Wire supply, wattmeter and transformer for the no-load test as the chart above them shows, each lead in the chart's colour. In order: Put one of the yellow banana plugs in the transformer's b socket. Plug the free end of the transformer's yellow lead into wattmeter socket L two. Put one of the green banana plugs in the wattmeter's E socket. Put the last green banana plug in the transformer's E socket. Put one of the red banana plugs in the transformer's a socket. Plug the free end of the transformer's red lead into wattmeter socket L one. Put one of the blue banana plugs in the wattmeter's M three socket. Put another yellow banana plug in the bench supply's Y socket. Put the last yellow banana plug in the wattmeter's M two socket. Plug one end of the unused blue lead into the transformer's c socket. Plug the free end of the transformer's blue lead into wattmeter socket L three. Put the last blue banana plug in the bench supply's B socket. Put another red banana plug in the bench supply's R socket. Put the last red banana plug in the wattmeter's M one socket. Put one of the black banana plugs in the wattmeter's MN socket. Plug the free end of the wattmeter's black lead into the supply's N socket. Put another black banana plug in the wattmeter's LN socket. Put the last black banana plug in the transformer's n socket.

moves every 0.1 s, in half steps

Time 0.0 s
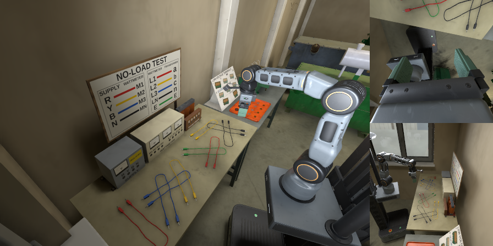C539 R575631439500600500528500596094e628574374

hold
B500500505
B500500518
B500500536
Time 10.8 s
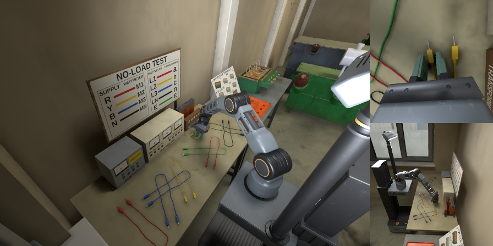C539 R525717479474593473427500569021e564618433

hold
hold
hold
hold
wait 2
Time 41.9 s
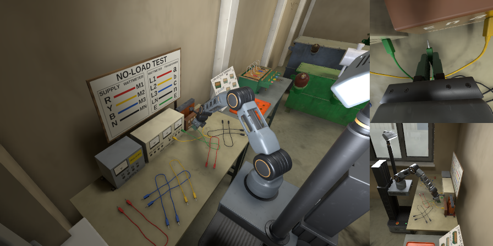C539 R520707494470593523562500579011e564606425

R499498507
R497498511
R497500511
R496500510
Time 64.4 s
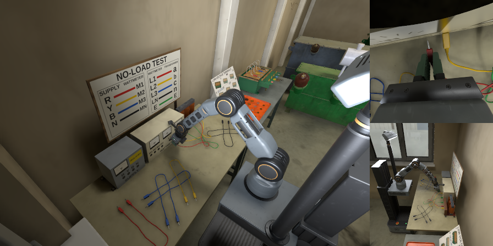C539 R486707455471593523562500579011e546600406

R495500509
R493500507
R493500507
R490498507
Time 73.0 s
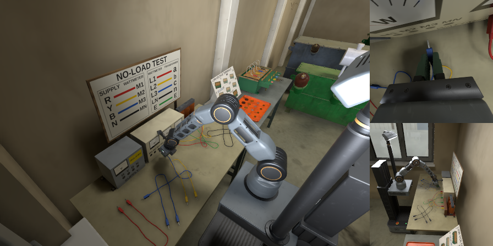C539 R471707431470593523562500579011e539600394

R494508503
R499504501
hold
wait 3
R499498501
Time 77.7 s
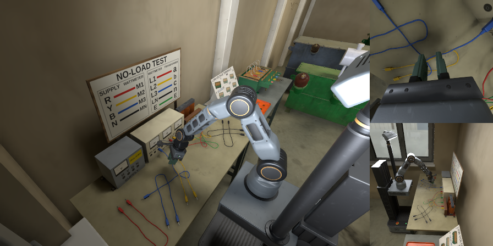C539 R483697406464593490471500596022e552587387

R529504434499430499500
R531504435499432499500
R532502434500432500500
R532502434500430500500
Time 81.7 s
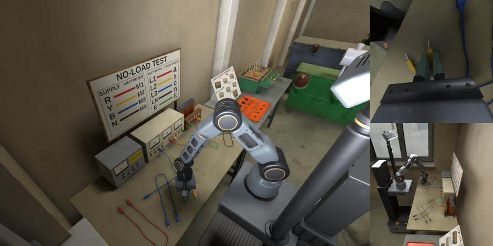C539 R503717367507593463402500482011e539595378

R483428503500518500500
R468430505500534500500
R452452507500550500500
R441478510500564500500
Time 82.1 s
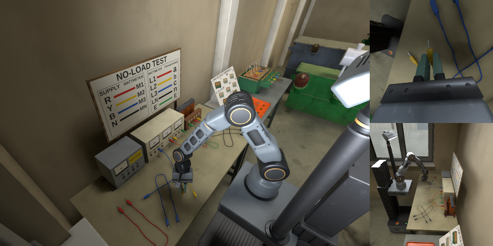C539 R497702368498593463400500505011e547588377

R434494512499570501500
R432496513499572501500
R435496513501572501500
R435496513501572501500
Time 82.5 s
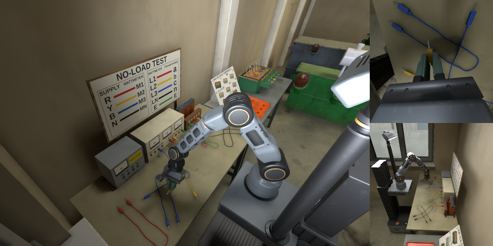C539 R483701371480593469416500555011e545589377

R434496515500572503500
R437496515499572501500
R437494515500570500500
R438494513501570501500
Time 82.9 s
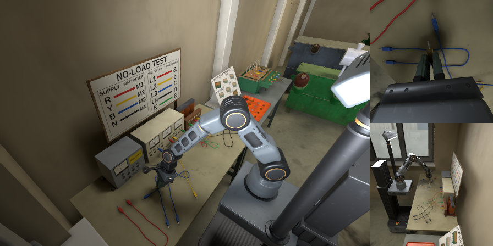C539 R469700374467593483456500590011e542592375

R442496512500566503500
R447496513499562501500
R448496511499562501500
R448496511499564501500
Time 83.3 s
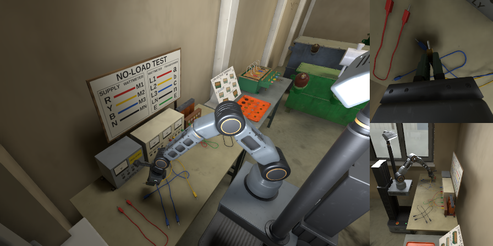C539 R458699377463593498495500600011e537596372

R447496513499564501500
R444500516500566500500
R441508519500566500500
R440528526500554500500
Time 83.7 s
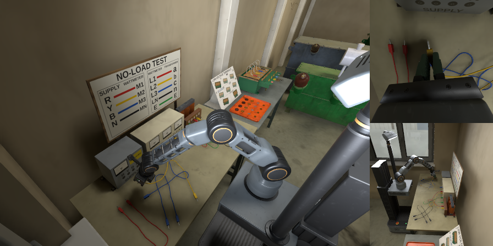C539 R445699380467593518547500588011e530604370

R444542530499536501500
R461540527499518501500
R478526518
R489514509
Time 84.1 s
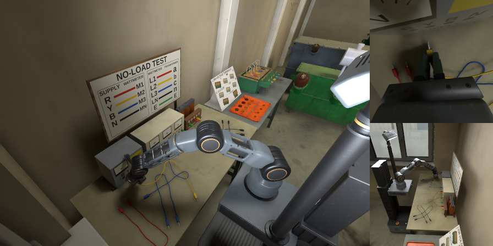C539 R436707385471593523561500579011e522616371

R496506504500500500500
R499502501
hold
hold
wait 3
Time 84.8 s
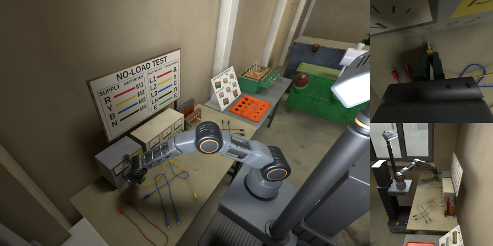C539 R435708386471593523561500579011e522617371

R500498506
R500496508
R499496510
R497496509
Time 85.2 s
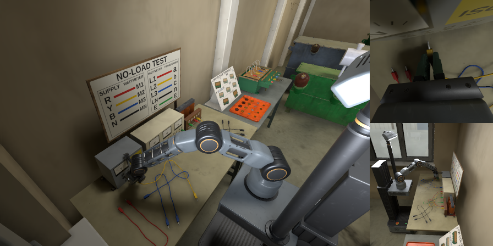C539 R435707387470593523561500579011e522617372

R496498510
R495498511
R493498510
R495498509
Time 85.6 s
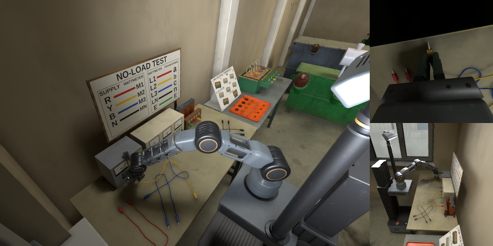C539 R434706390471593523561500579011e522618373

R493500507
R492500506
R492500506
R493500507
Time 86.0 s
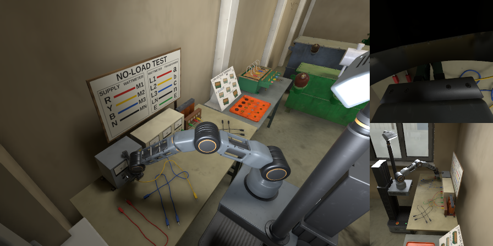C539 R433706391471593523561500579011e521620374

R490500507
R490500507
R489500509501500501500
R490500510
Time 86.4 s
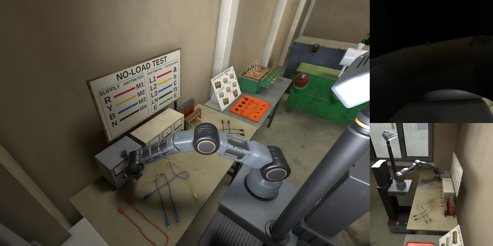C539 R431706392471593523562500579011e520621374

R488500510
R485500513
R483500515
R485500513
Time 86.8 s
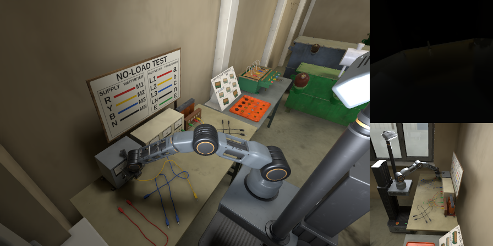C539 R430706393472593522561500579011e520623375

hold
hold
R494500506
R501498499502500504511
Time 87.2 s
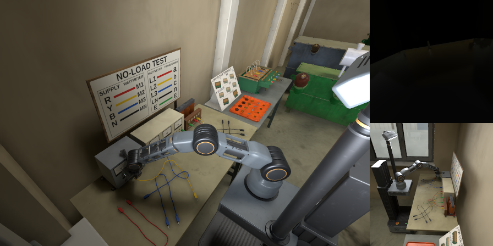C539 R430706393471593522561500579011e520623375

hold
R503498500
R501498499
hold
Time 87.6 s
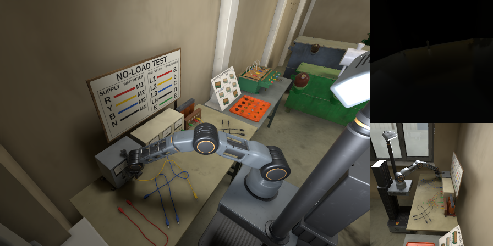C539 R430706393470593523562500579022e520622375

hold
R501496499
R510476493
R519456485500498500500
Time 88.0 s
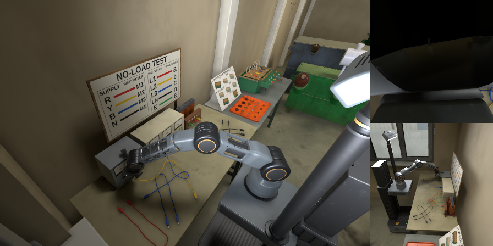C539 R431703391470593523562500579022e521620374

R538448478500488500500
R554454472500474500500
R563472474500454500500
R567490481501440499500
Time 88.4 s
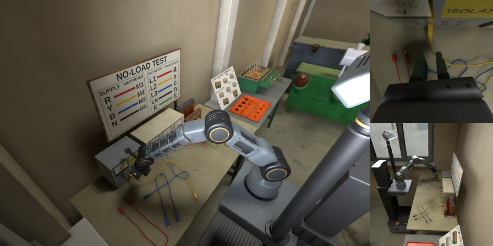C539 R441695386466592517545500589022e530605373

R569502485501434499500
R569504485500432500500
R568504487500432500500
R568504487500432497500
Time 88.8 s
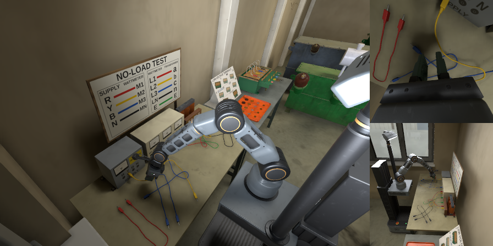C539 R458696382462592497491500600022e538595375

R569504485500432497500
R570504484501432499500
R572504485501432499500
R572504485500430497500
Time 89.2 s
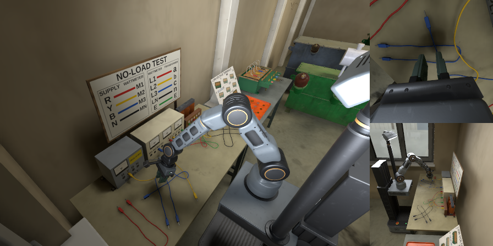C539 R473697379469593480445500583022e545590378

R572504485499430499500
R572504485500430500500
R572502485501432499500
R572502485500432497500
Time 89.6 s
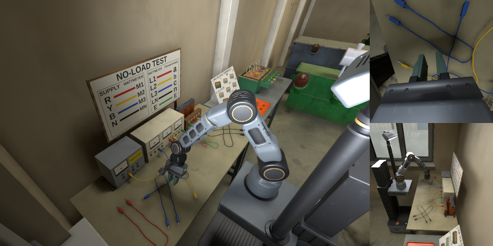C539 R488697376482593467411499546022e549587379

R573504487499430499500
R572504488500430500500
R572504488501432499500
R572508488500434497500
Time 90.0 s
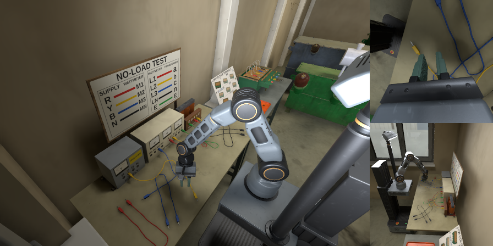C539 R503698373501593463400500497022e552585379

R566516491499438499500
R556522493500446500500
R538526495501466499500
R520524497501484499500
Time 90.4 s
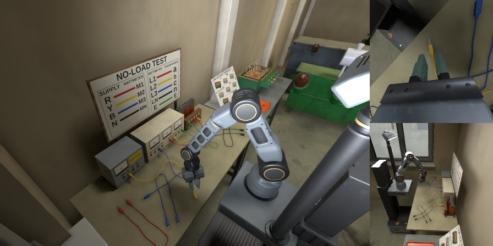C539 R514703372513593465406500465022e552585378

R506518500500492500500
R503508500
R500502500
hold
hold
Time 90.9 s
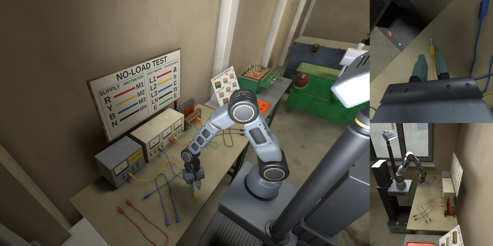C539 R514705372514593465407500463022e550586379

R500500500
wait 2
R500516500500502500500
R501534501500506500500
R501548501500508500500
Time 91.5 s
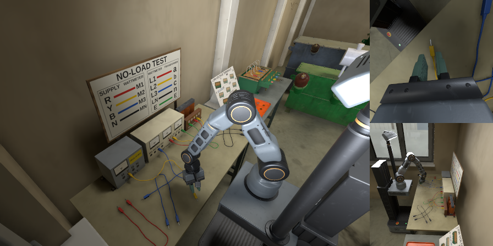C539 R514708372513593465407500465022e547588379

R503550500500506500500
R500540500
R500526500
R500514500
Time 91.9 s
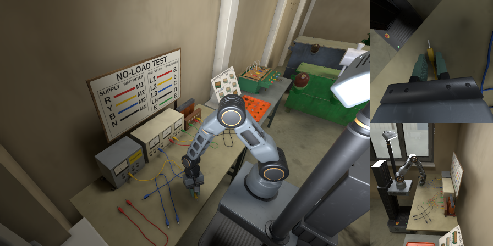C539 R514717372512593465406500467022e541593381

hold
hold
R499500501500500500478
hold
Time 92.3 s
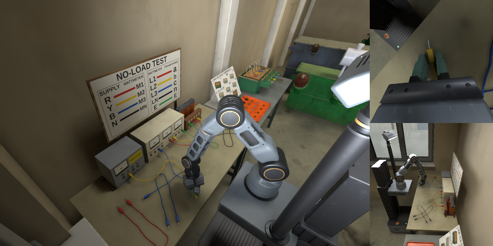C539 R514718372512593465406500467022e541594381

R500500500
hold
hold
hold
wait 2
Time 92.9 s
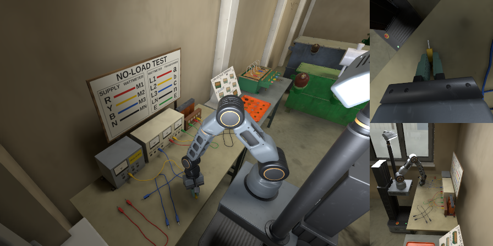C539 R514718372512593465406500467011e541594381

R500474500500502500500
R497448503500504500500
R490430510500516500500
R482428519500530500500
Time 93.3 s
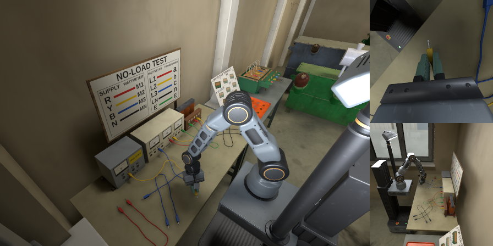C539 R513708372510593464404500472011e548588380

R471450528500548500500
R463476536500560500500
R457492542500566500500
R457496545500570500500
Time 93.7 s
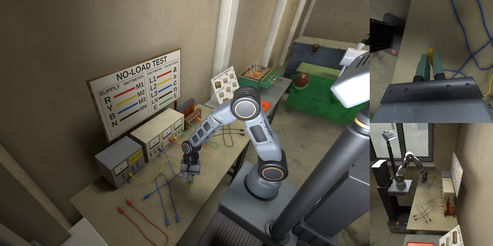C539 R506701380495593463401500513011e553585382

R459498544500570500500
R457498545500570500500
R459496546501570501500
R459496546501570501500
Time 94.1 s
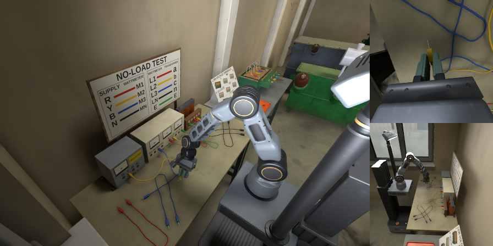C539 R497700389478593470421500561011e553586385

R460496545501570501500
R459496546501570501500
R460496548501568501500
R462496546501568501500
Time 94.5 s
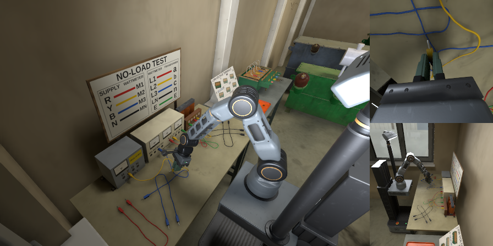C539 R488700399466593485461500592011e552587386

R460496548500570503500
R462496546499568501500
R464496543499564501500
R468496536501558501500
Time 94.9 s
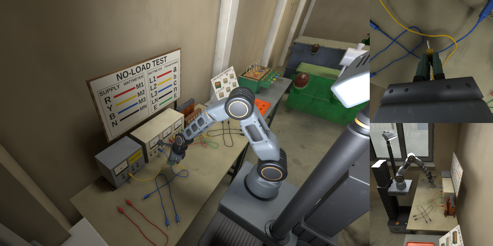C539 R480699409463593503509500600011e549589387

R471498533500556500500
R468498536499556501500
R467504541499554501500
R462524544500546500500
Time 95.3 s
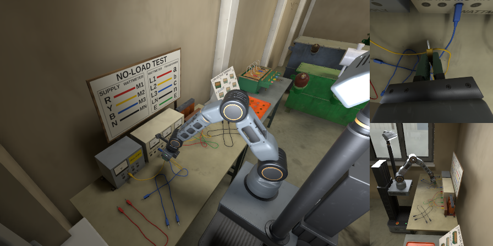C539 R475699416466593516544500590011e545592387

R459542544500534500500
R466540534500520500500
R478528520
R489514509
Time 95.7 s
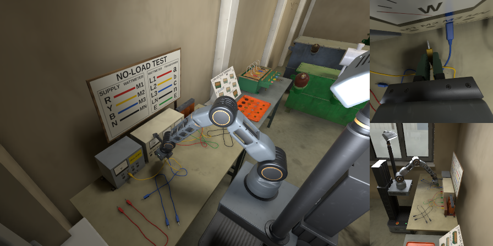C539 R467706424471593523562500579011e537601391

R496508504
R499502501
hold
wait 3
R500500503
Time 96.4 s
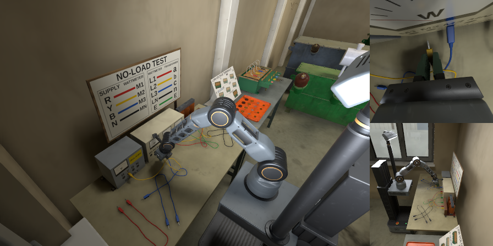C539 R466707425471593523562500579011e536602391

R499498507
R499498510
R499498510
R499498510
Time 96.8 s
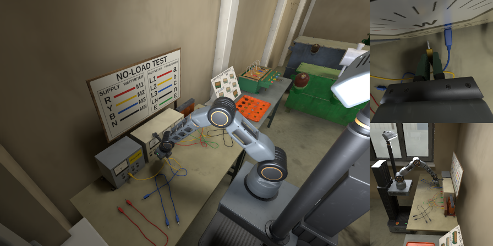C539 R466707427471593523562500579011e536602392

R496498510
R496498510
R496498510
R495498509
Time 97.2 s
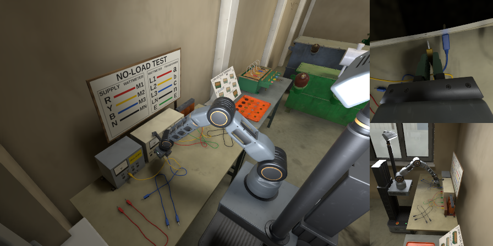C539 R465707429471593523562500579011e536603393

R493498507
R492500506
R492500506
R490500507
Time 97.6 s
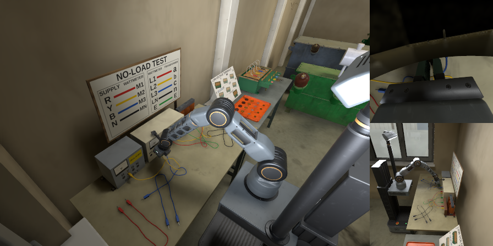C539 R464707430471593523562500579011e535604393

R489500509
R489500509
R490500507
R489502509
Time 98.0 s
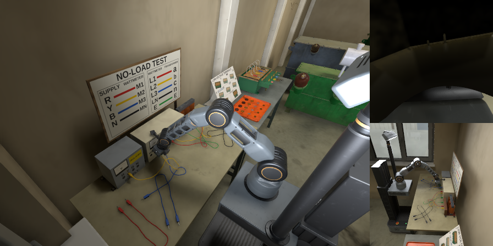C539 R462706431471593523562500579011e535605394

R485502510
R485502513
R483502515
R486502512
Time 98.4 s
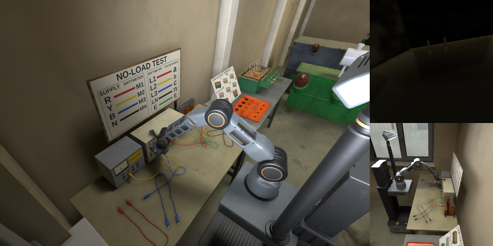C539 R461706432472593522561500579011e534606395

hold
hold
R494500506
R500500500502500504511
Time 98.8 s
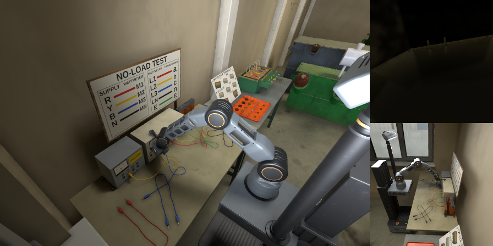C539 R461706432472593522561500579011e534606395

R501498499
R501498499
R501498499
hold
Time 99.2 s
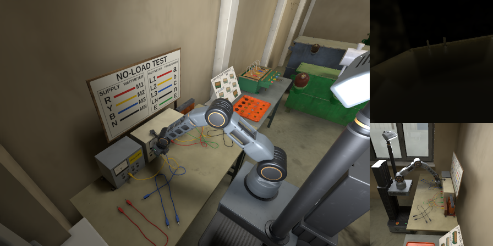C539 R461706432471593522562500579022e535605394

hold
R501496499
R508478494
R518458484500498500500
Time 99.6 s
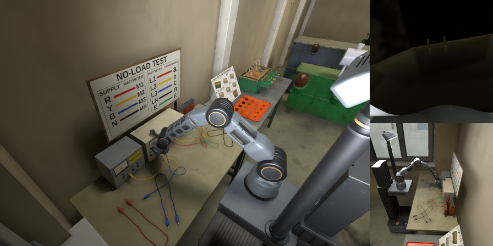C539 R462705431471593523562500579022e536604394

R529450467501488501500
R534454450500476500500
R531472435501458499500
R525490427501444499500
